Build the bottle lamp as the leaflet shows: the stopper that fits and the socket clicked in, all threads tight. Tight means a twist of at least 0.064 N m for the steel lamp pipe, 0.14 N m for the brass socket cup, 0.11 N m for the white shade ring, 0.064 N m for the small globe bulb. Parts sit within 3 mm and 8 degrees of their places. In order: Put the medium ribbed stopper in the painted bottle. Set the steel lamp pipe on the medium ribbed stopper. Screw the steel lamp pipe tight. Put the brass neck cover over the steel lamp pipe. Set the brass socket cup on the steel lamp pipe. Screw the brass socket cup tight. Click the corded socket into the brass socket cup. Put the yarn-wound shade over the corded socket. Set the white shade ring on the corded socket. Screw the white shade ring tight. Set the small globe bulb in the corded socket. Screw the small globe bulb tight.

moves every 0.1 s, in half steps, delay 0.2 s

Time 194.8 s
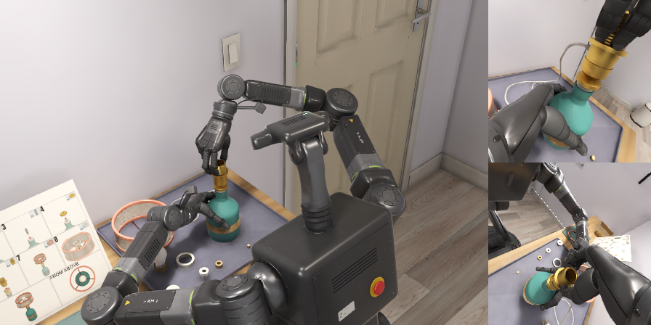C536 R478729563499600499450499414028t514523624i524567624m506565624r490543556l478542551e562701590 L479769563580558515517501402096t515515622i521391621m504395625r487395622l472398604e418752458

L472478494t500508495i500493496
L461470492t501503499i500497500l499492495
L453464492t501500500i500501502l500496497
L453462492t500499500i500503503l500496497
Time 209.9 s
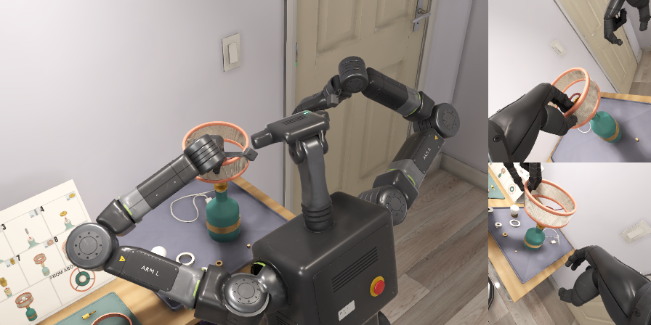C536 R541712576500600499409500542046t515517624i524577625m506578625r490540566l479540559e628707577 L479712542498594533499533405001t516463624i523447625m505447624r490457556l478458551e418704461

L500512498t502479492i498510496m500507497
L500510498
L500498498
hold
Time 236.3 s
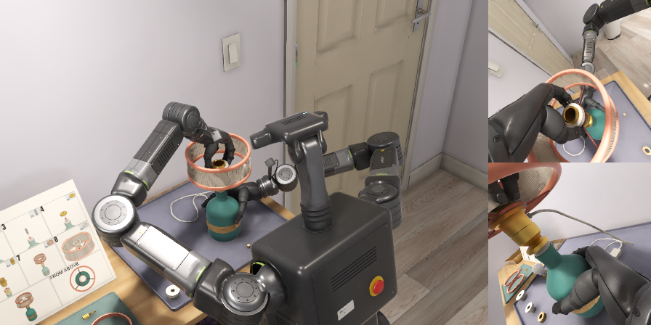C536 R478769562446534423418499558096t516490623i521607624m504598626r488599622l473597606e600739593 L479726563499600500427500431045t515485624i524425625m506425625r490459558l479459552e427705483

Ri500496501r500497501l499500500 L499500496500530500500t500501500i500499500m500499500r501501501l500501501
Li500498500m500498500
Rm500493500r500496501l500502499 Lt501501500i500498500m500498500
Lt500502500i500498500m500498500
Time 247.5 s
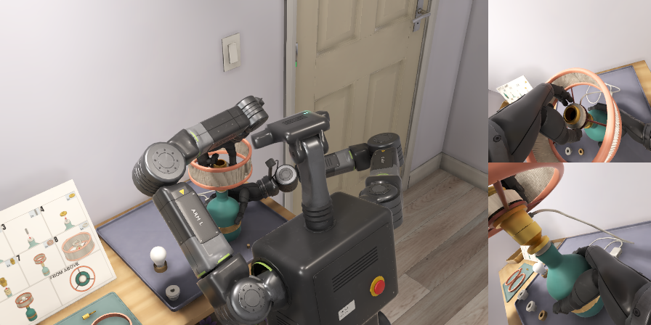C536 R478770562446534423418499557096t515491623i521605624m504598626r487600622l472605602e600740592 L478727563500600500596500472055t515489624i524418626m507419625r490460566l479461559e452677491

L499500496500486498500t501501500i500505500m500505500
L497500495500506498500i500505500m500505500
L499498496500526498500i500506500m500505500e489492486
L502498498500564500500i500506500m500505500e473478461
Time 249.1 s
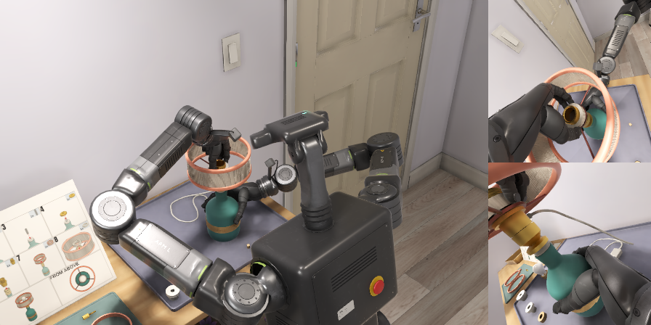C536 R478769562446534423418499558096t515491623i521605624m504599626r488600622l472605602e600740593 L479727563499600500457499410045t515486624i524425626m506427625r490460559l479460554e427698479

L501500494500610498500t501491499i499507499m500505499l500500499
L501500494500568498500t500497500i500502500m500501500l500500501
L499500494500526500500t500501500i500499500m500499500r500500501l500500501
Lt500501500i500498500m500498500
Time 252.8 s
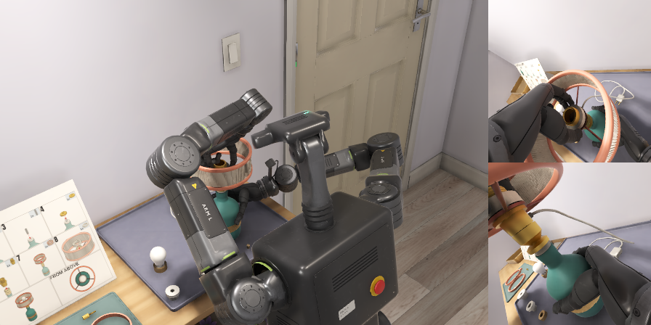C536 R478770562446534423418499557096t515490623i521605624m504598626r488600622l472605602e600740593 L478727563500600500599500485049t515490625i524427626m506427626r490460566l479461559e457676494

L502498498500620500500t501485498i499509498m500507498e410550446
L501498496500620498500r500500497l501500497
L503498495500620498500t500486498i499511498m500509498r500500497l500500498e423572460
L501498496500620498500l500500498
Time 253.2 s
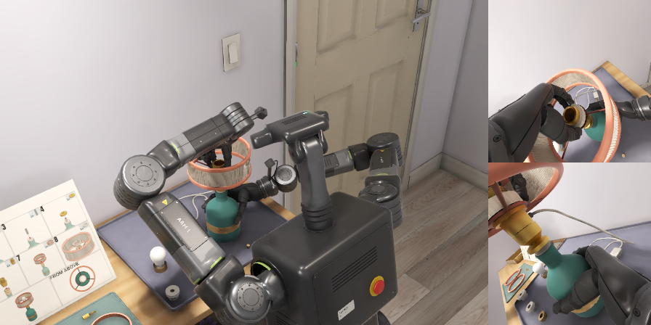C536 R478770562446534423418499557096t515491623i521605624m504598626r487600622l472605602e600740593 L478727564499600499557500418045t516487624i524426625m506427625r491460563l479460558e440681483

L501498496502616498500r500500497l500500498
L499500496500614498500l500499498e471598525
L499500496500614498500r499500497l500499498
L499500496498616498500
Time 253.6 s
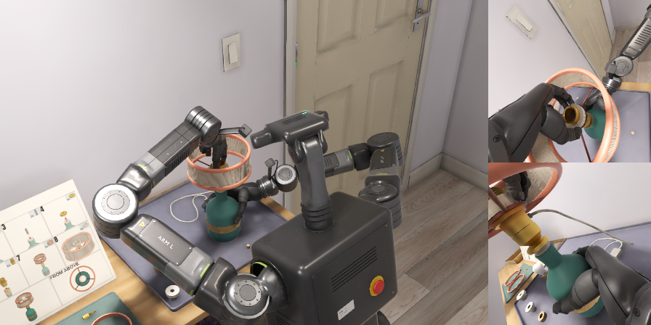C536 R478769562446534423418499557096t515491623i521605624m504598626r487600622l472605602e600740592 L478727564499600500481500402045t516487624i524426625m506427625r491460560l479460555e428696478

L499500494498620500500r500499498l500499498
L499500494498602500500t499491499i499506499m500505499r500499499l500500499
L499500496500558500500t500499500i500501500m500501500r500500501l500500501
Lt500501500i500499500m500499500
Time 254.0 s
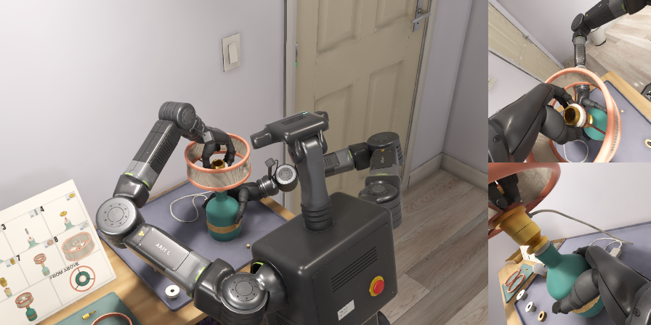C536 R478769562446534423418499558096t516491623i521605624m504598626r487600622l472605602e600739593 L479727564500600500417500444045t516487624i524426625m506428625r490460558l478459553e429710488

L497500495498500500500t500501500i500499500m500498500
Lt500502500i500498500m500498500
Lt500503500i500498500m500498500
Lt500505500i500492500m500490500r500500502l500500501
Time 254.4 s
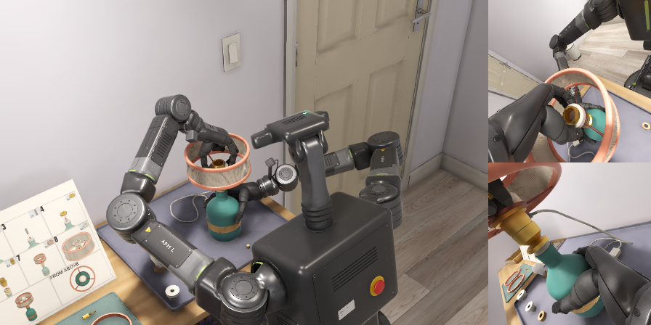C536 R478769562446534423418500557096t516491623i521605624m504598626r487600622l472605602e600739593 L479727564501600501406501467049t516488624i524424626m506426625r490460559l478459553e432712493

Lt499502500i500492500m500490500r500501503l501502503
Lt499499500m500491500r500502503
Li500499500m500499500r500500502l500500502
Lr500500502l500500502
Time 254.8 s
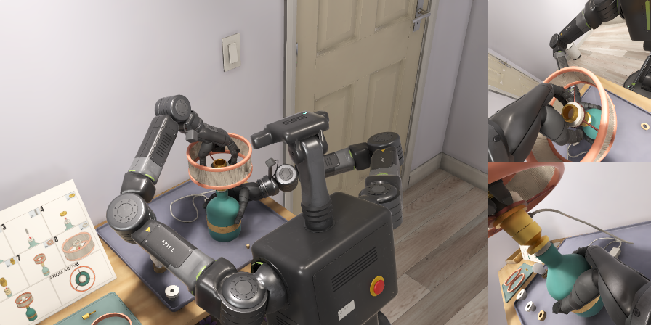C536 R478770562446534423418500557096t515491623i521605624m504598626r487600622l472605602e600739593 L479727564500600500406500466061t516492624i524417626m506417625r490460560l478460555e432712493

Li499501500m500503500r500500502
L499498496500494500500r500500502l500500502
L499498496500458502500i500501500e481484471
L499498496500416502500r500499501l501500502
L499496496502388502500r500499501l501500501
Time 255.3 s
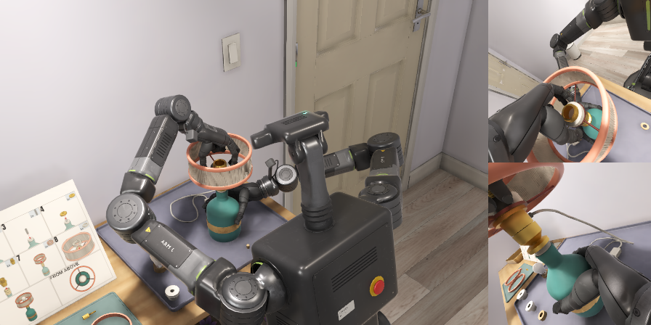C536 R478770562446534423418499557096t515491623i521605624m504598626r487600622l472605602e600740593 L479727563500600500406500465059t515490624i523416626m506416625r490461564l478461558e432712493

L499498496502384500500r500499501
L500498498502384500500e499432457
L502498498502384498500r500500501
L501498496502382500500
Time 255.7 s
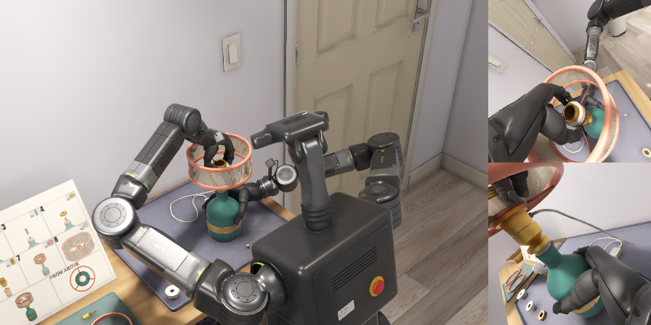C536 R478770562446534423418499557096t515491623i521605624m504598626r487600622l472605602e600740592 L478727563499600500447499416059t515490624i524416626m506416625r490460565l479461559e426705482

L501498496502380500500
L500496498502378500500e569426536
L498498498502378500500
L498498498500376500500e593446559
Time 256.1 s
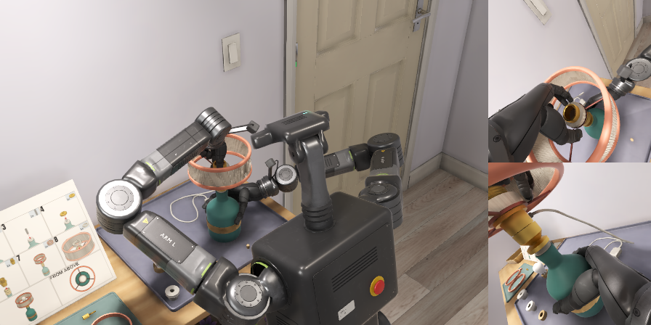C536 R478770562446534423418499557096t515491623i521605624m504598626r487600622l472605602e600740592 L478727563499600500533500405059t515490624i524416626m506416625r490460566l479461560e435687482

L499498496500376500500t500499500i500501500m500501500e600456562
L501498496500376500500t500495500i500505500m500505500e607460558
L501498496500378500500e603478557
L501496496500414500500t501500500i500505500m500505500
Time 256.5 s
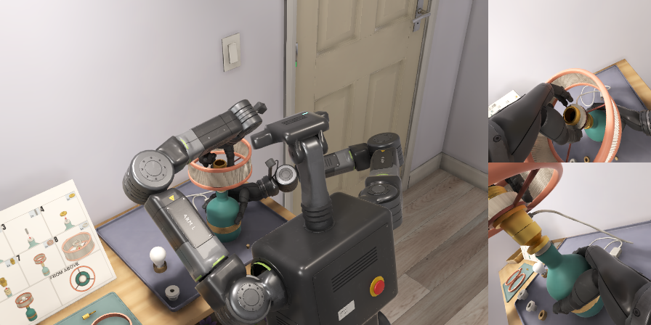C536 R478770562446534423418499557096t515491623i521605624m504598626r487600622l472605602e600740593 L478727563500600500587500451059t515490624i524417626m506417625r490460566l479461560e448679490

Lt501501500i500505500m500505500
L497498497500498500500i500506500m500505500
L497500497500510500500i500506500m500505500
L500500498500540500500i500506500m500505500e479490478
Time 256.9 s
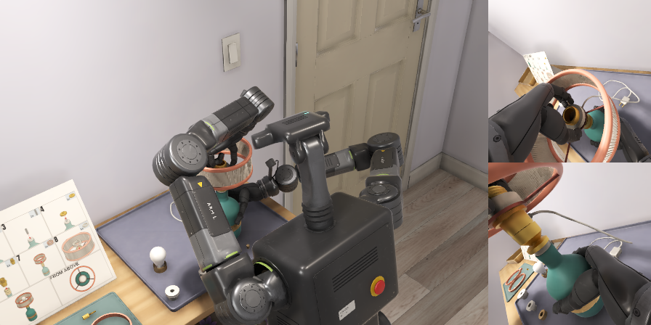C536 R478770562446534423418499557096t515490623i521605624m504598626r488600622l472605602e600740593 L479727563499600500600501508051t515489624i524423626m507423625r490460566l479461560e462676498

L500500500500578498500i500501500m500505500e453486455
L500498498500608498500t500496500i499502499m500501500
L501500496500618498500t501487499i499506498m500504498r500500498l500500499
L503500497500618500500t501480498i499511498m500508497r500500497l500500497
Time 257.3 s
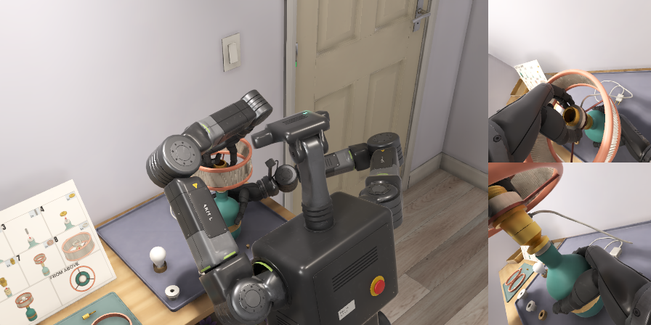C536 R478770562446534423418499557096t515490623i521605624m504598626r487600622l472605602e600740593 L478727563499600500598501482048t515490624i524427626m506427626r490460566l479461560e458674493

L502500498502618500500t500478496i499514497m500511496r500500497
L501500496502588500500t499480497r500500497l501500497
L501498494502544500500r500500497
Lr500500497l501499498
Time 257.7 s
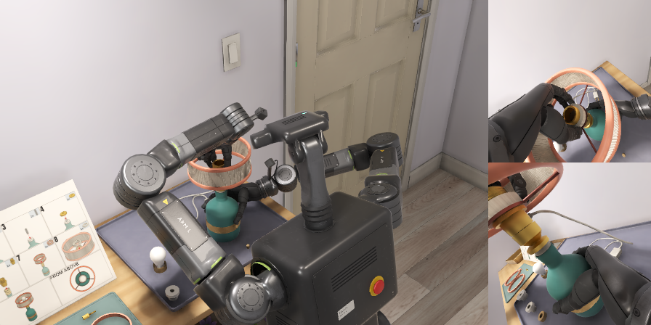C536 R478770562446534423418499557096t515491623i521605624m504598626r487600622l472605602e600740593 L478727564499600499556500417045t516486624i524427626m506427625r490460563l479461557e440681482

Lr500500497l500500498
hold
L499500496500502498500r500499497l500500498
L501500496498516498500
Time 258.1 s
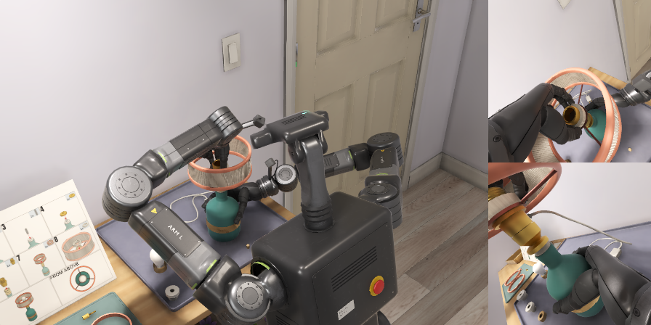C536 R478769562446534423418499557096t515491623i521605624m504598626r487600622l472605602e600740593 L478727564499600501539501408044t515487624i525427625m507427625r491460560l479460554e436684480

L501500496498532498500
L499500494498542500500r499499499l500499499
L499500494500546500500
L501500496500546498500e477528489
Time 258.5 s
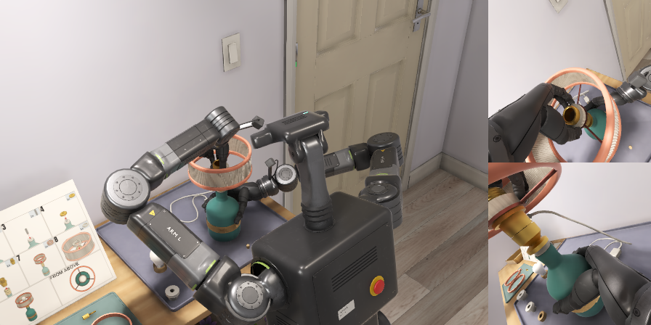C536 R478769562446534423418499557096t515491623i521605624m504598626r487600622l472605602e600740593 L478727564499600500529500404044t515487624i525427625m507428625r491459557l479460552e434686479

L499500496498546498500t500480497m499510497r500499499l500499499
L499500496498546498500
L499500496498546498500
L499500494498546498500
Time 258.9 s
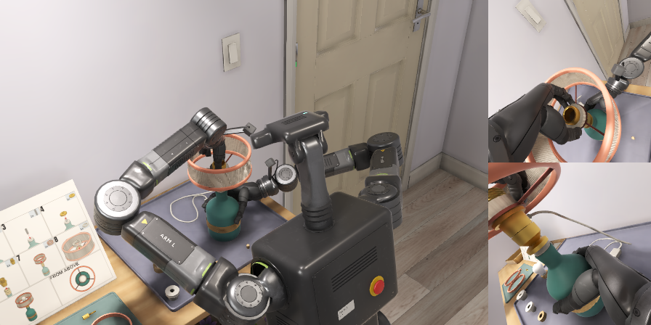C536 R478769562446534423418499557096t515491623i521605624m504598626r487600622l472605602e600740593 L478727564499600501499501400044t515487624i525427625m506428625r490458557l478459552e429691477

L501500494498546500500
L499500496498546500500
L501500496498544498500
L501500496498530498500
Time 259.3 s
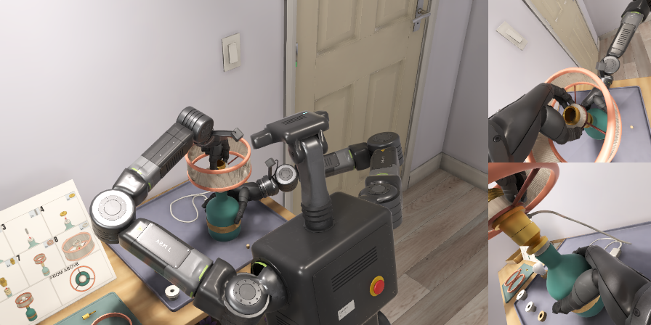C536 R478769562446534423418499558096t516491623i521605624m504598626r487600622l472605602e600739593 L478727563499600501468500405044t516487624i524427625m506428625r490458556l478458551e427698478

R499498496500500500500 L499498496500486500500t495479497i499513498r500499500
hold
Lt494479496i499514497m501509498
hold
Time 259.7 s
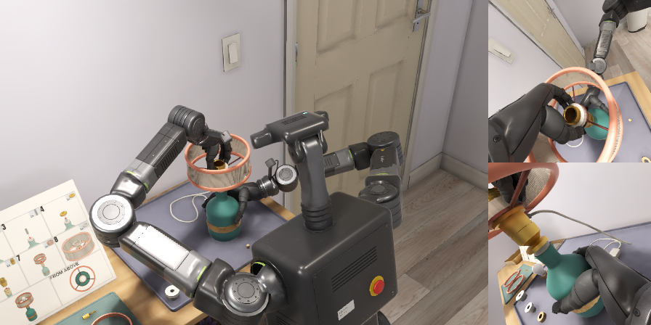C536 R478769563445534424419499558096t516491623i521605624m504598626r487600622l472605602e600739593 L478727564499600501455501411044t519487625i523427625m506428625r490458556l478458551e426701479

hold
L499498494498510498500
L501498494495518497500
L501498494495516497500
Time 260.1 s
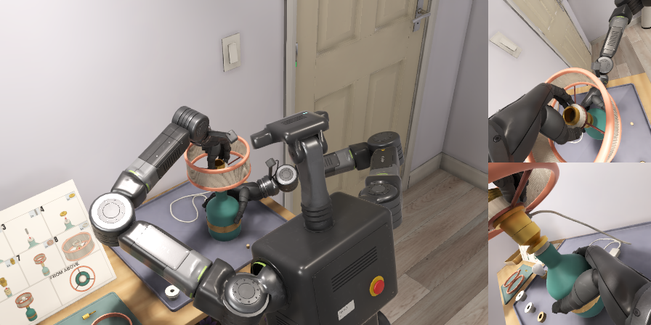C536 R478769563445534424419499558096t516491623i521605624m504598626r487600622l472605602e600739593 L478727564499600502460501408045t515487624i524427626m506428625r490457556l478458551e426700478

Rr501496501l500501499
hold
hold
Lt495480496i500514497
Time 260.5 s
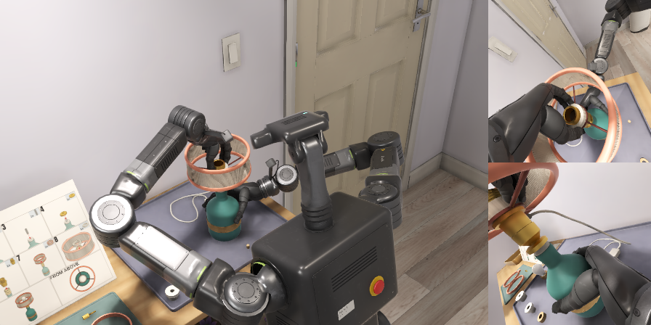C536 R478769563444534424419499559096t516491623i521605624m504598626r487600622l472605602e600739593 L478727564500600501453501412045t517487624i523427626m506428625r490457556l478458551e426702479

L499500496498500500500t497489499i500508499m500505499
L499500496498494500500t500499500i500501500m500501500
L501498494496492499500t500501500i500499500m500499500
L501498494496494499500t500501500i500498500m500498500
L499498496t500502500i499498500m500498500
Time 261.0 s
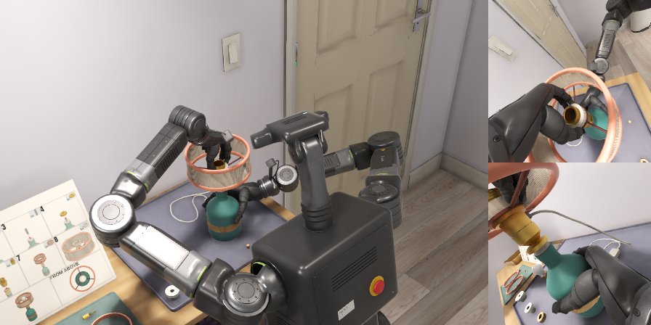C536 R478769563444534424419499559096t516491623i521605624m504598626r488600622l472606601e600739593 L478727564500600501455501411046t517488625i523426626m506427625r490457556l478458551e426702479

L499496496t500503500i499498500m500498500
L499484496500500500500t499507500i500491500m500490500r500502502l500501501
L499460496t499504500i500490499m500489499r500501504l500501503e508478500
L499432496t499500500i501493499m500490499l501503504
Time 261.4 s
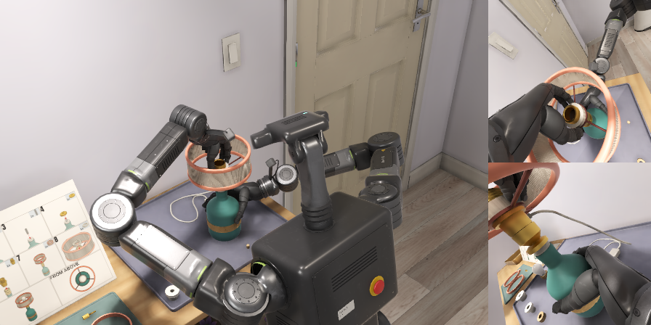C536 R478769563445534424419499558096t516491623i521605624m504598626r488600622l472606601e600739592 L478727564500600499457499410052t517490625i523422626m506424626r490457556l478458551e426701480

L501410496t499498500i501499500m500498500r500501506l501502505
L487410489500498500500r500501507l501501506
L457428473500492500500t500492500i500504500m500505500r500501504l500500503
R497496495t499503501m501493500r500497500l500501500 L425452457500488500500t499499500i500499500m500501500r500500502l500500502e482488455
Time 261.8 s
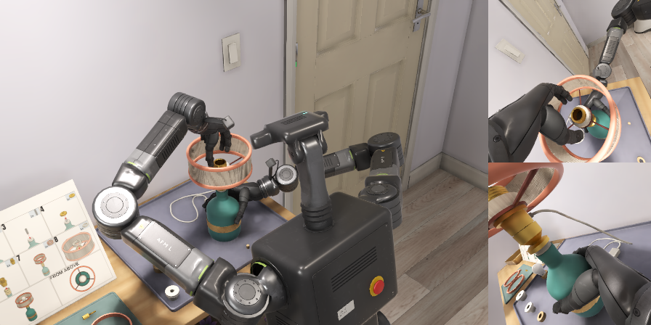C536 R478770563445534424419499558096t515491623i520605624m504598626r488600622l472606601e601740592 L478716563500600499457499410065t516493625i524413625m506412625r490459561l479461555e429695480

L404470448500484500500t500492500i499504500m500504500r500500499l500499500e470500439
L401484444500484500500t499502500i500501500m501500500r500500501l500500501e470504437
Rl500498501 L403498440500484500500i500501500m501500500e467516434
L408520439500486500500m500499500e465526426
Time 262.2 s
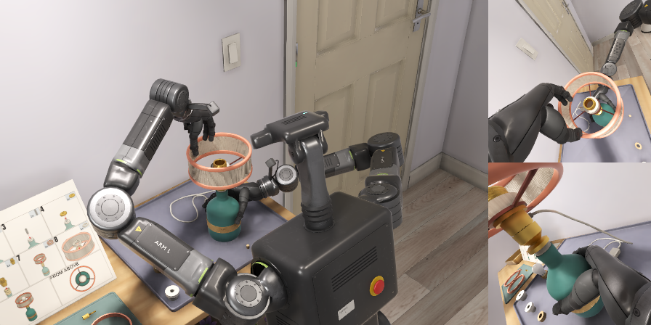C536 R478770563445534423419499558096t514489623i520605624m505598626r488600622l472607601e600740592 L466705557500600499463500407058t515488625i524415626m506416625r490460565l479461559e427692472

L421546440500486500500e463542428
Rt500506501m500494500l500501499 L436570445500486500500t500501500e466550430
L452584449500486500500e472550428
L463596453498484502500
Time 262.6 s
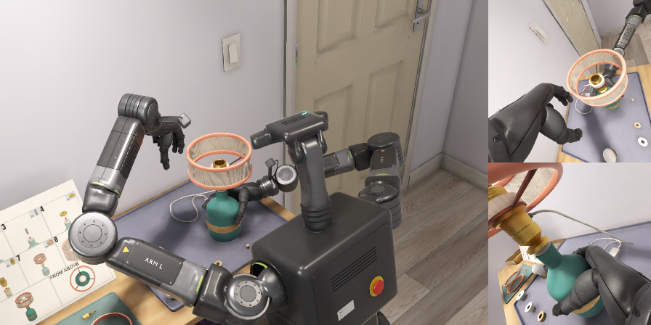C536 R478770562445534423419499558096t514488622i520604624m505598626r488600622l472605602e600740593 L448708546501600500473500404059t515490625i524416626m506416625r490460566l478461560e420697458

L470602456498484500500
L475604461500486500500
L480604464500486500500
L485602469500486500500
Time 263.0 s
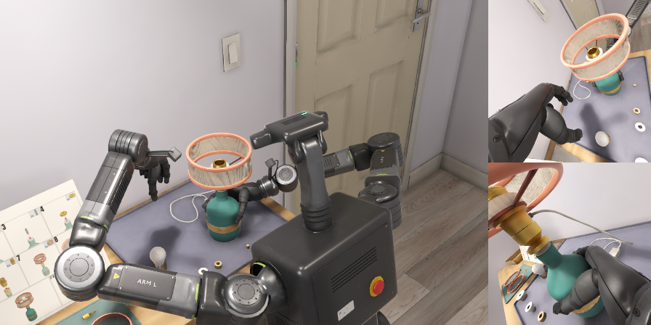C536 R478770562445534423419499558096t515490623i520605624m504598626r488600622l472606601e600740592 L440727537500600499484499401059t515490625i524416626m506416625r490460566l478461560e415707444

L488598472500486500500
L488590476500488500500e501528459
L492576481500490500500e501522469
L495562487500492500500
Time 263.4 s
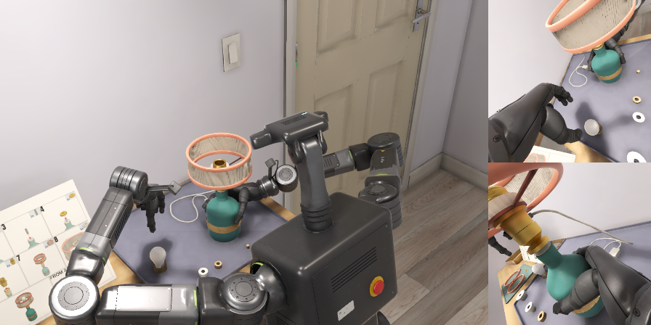C536 R478770562445534423418499558096t515490623i520604624m505598626r488600622l472606601e600740592 L436747530500600499493499400059t515490625i524416626m506416625r490460566l478461560e414717433

L498552490500494500500
L499534494
L501516496500498502500
Rt501504501m500493500r500496501l500501500
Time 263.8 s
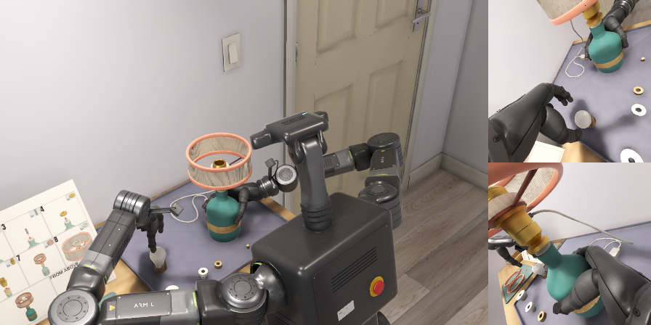C536 R478770562445534423418499558096t515490623i520605624m504598626r488600622l472606601e600740592 L435761528501600499499499400059t515490625i524416626m506416625r490460566l478461560e414722428

hold
R500496498
Rr500498500l500498501
hold
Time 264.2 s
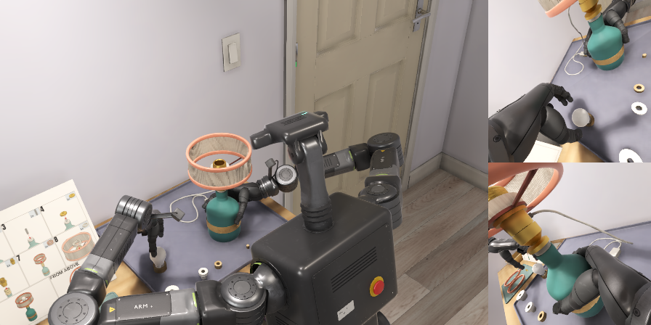C536 R478770562445534423418499558096t515490623i520604624m504598626r487600622l472607600e600740592 L435763527500600499500499400059t515490625i524416626m506416625r490460566l478461560e414722428

hold
Rr500497501l500501499 L502498502
hold
hold
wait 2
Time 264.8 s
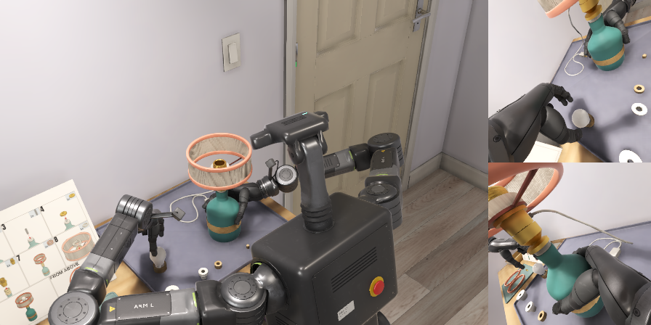C536 R478770562445534423418499558096t515490623i520604624m504598626r487600622l472606601e600740592 L435763528500600499500499400059t515490625i524416626m506416625r490460566l478461560e414722429

hold
L498498498502480500500
L495498497502462498500
L498496498502468500500
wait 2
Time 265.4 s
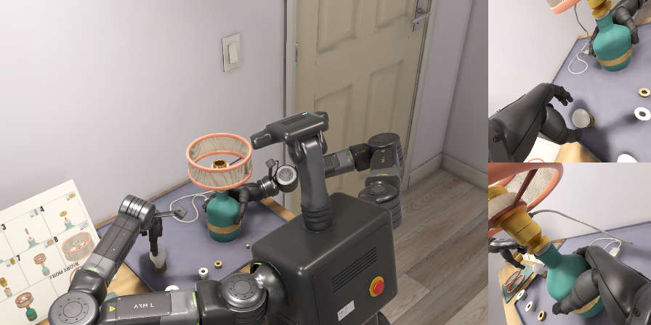C536 R478770562445534423418499558096t515490623i521604624m504598626r487600622l472606600e600740592 L435763528500600500512500401059t515490625i524416626m506416625r490460566l478461560e414722428

L500498498500500500500
hold
L500508498
L502522498
L502536498
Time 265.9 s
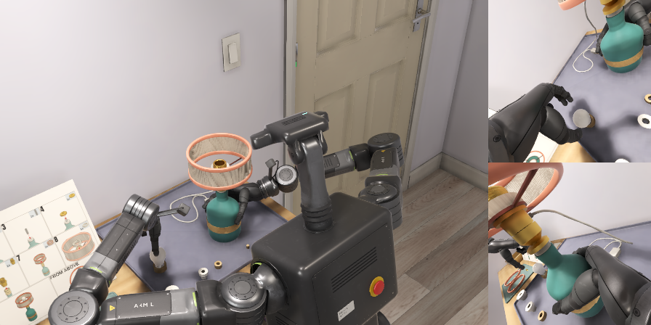C536 R478770562445534423418499558096t515490623i521604624m504598626r487600622l472606600e600740592 L435763528500600500518500402059t515490625i524416626m506416625r490460566l478461560e414722429

L502540498
L500538498t500496500i500504500m500505500
L502530498
L502518500t500496500i500505500m500505500
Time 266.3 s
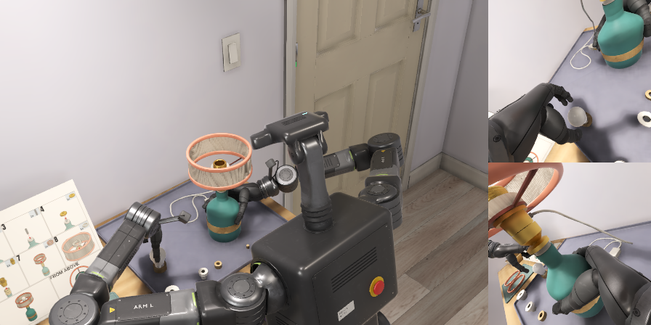C536 R478770562445534423418499558096t515490623i521604624m504598626r487600622l472606600e600740592 L435770528500600500518500402059t515490625i524416626m506416625r490460566l478461560e414724429

Lt500496500i500505500m500505500
Lt500496500i500505500m500505500
L500498498t500496500i500506500m500505500
Lt500496500i500506500m500505500
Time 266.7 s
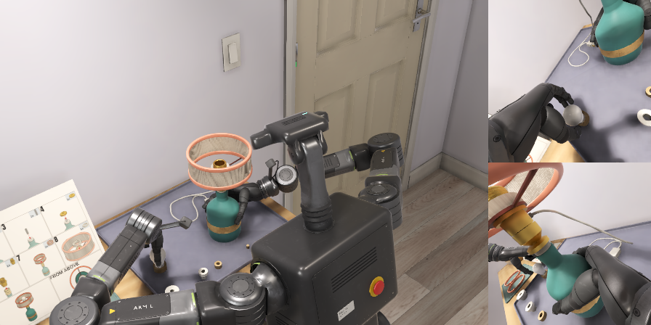C536 R478770562445534423418499558096t515490623i521604624m504598626r487600622l472606600e600740592 L435774528500600500518500402047t515485625i524423626m506423625r490460566l478461560e414726429

L500500498t500495500i500506500m500505500
Lt500499500i500501500m500501500
Lt500494499i500502499m500501499r500500499l500500499
Lt501489498i499504499m500503499r500500497l501500497
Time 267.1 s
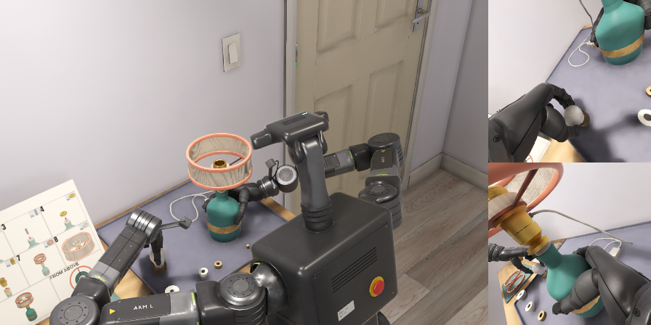C536 R478770562445534423418499558096t515490623i521604624m504598626r487600622l472606600e600740592 L435774528500600500518500402039t515482625i524428626m506428626r490460566l478461560e414726429

Lt501487498i499506499m500505499
Lt501489498r500500497l501499497
L500496498t501488498i499508498m500507498r500500497l501499497
L502480498
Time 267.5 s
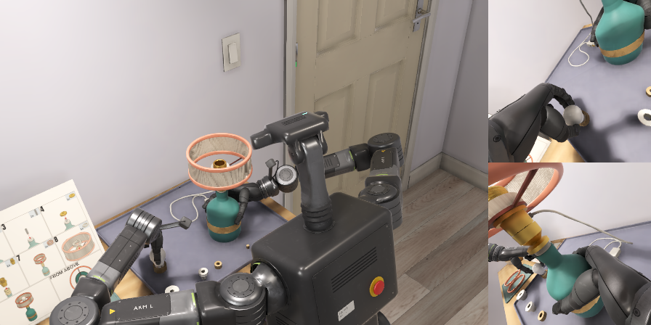C536 R478770562445534423418499558096t515490623i521604624m504598626r487600622l472606600e600740592 L435774528500600500518500402038t515481624i524428626m506427625r490460563l479461557e414726429

L502458500r500500497l500500498e500478502
L502432502500498500500
L505414503500496498500r500500497l500500498
L510398508499494496500
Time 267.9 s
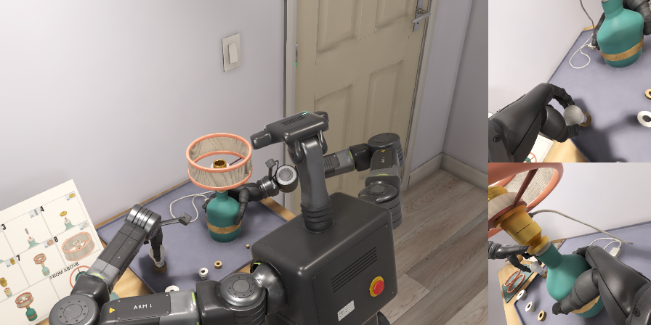C536 R478770562445534423418499558096t515490623i521604624m504598626r487600622l472606600e601740592 L435769528500600500518500402038t515481625i524429625m506428625r491460560l479460554e414725429

L513388511497494497500
L516382517497492497500r499499499l500499499e501448541
L520384516497492497500e506440544
L522384518497492497500e508440545
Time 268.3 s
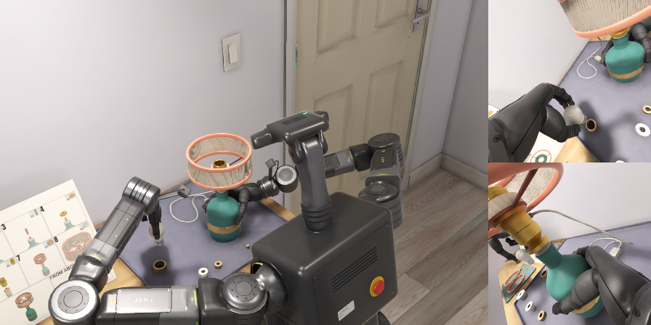C536 R478770562445534423418499558096t515490623i521604624m504598626r487600622l472606600e601740592 L437749530502600499522499402038t515481625i524429625m506428625r491460558l479460552e414718433

L525384519499492496500i500507499r500499499l500499499e513442548
L528384523499492494500e517442556
L530386524499492494500e523436556
L534392525497492497500i499507499r500498499e530432559
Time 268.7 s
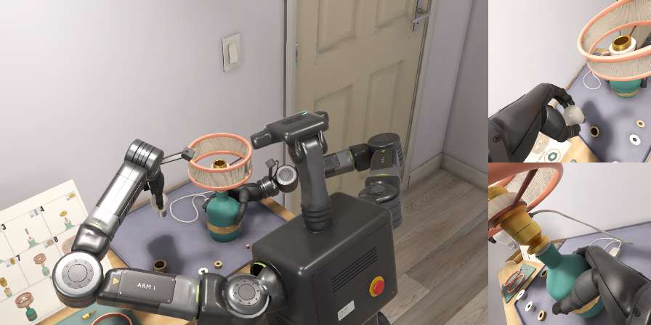C536 R478770562445534423418499558096t515490623i521604624m504598626r487600622l472606600e600740592 L441727534505600498527497404038t515481625i524429625m506428625r490459557l478459551e415706441

L539394528497492497500e534434560
L547398535499492496500e541434565
L554408541499492496500e548436567
L567426553499492496500e555440574
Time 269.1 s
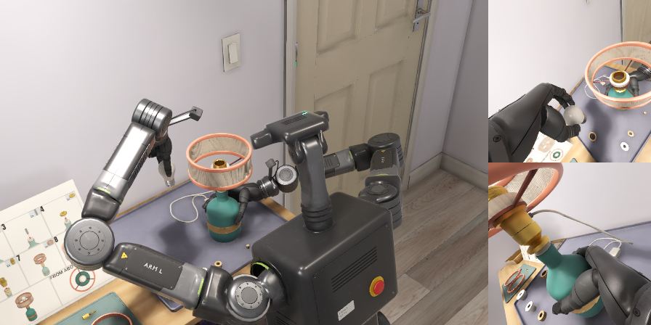C536 R478770562445534423418499558096t515490623i521604624m504598626r487600622l472606600e600740592 L448705539509600497532494406037t515481625i524429626m507428625r490457556l478458551e421693453

L579448560499492496500
L582486564497492497500
L578516563499492496500
L566538557499492496500
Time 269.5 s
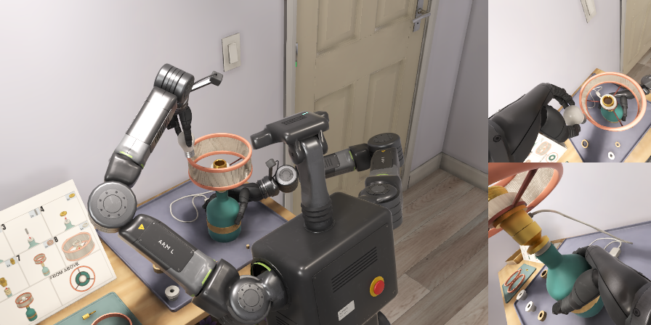C536 R478770562445534423418499558096t515490623i521604624m504598626r487600622l472606600e600740592 L462693550512599496537492407037t515481625i524429626m507428625r490457556l478458551e431681466

L553546545499494496500e522506544
L538546532e515506531
L528542523502498498500
L515536511
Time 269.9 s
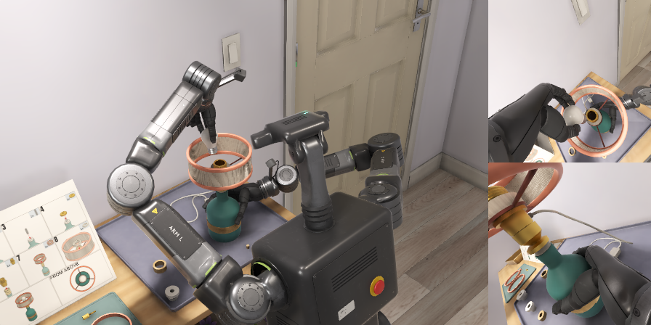C536 R478770562445534423418499558096t515490623i521604624m504598626r487600622l472606600e600740592 L475700561514599495541489409037t515481625i524429626m507428625r490457556l478458551e438680479

L505528503
Rt499504500i501496501m499493500r500498500 L500516498
hold
hold
